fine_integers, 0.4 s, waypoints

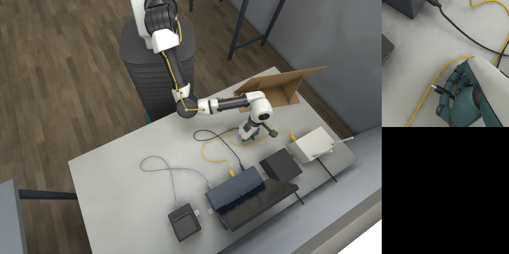R 424 -515 828, 51 6 -86, -79 -35 -50, 0, tips 19 37 105, 19 56 108, 7 45 63, -11 43 56, -22 41 51. Base. Camera 81 -795 1682, 4 38 -92, 100 -7 1
42355,-51487,82840,-22577,15348,-5765,0,1858,3659,10536,1866,5562,10756,682,4489,6313,-1056,4270,5598,-2200,4150,5110,0,0,0

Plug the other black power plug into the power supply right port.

44376,-56171,83172,-22755,15205,-6074,49,2319,6256,8819,2589,2960,8455,680,4511,6344,-1078,4297,5562,-2160,4145,5111,0,-6,-1
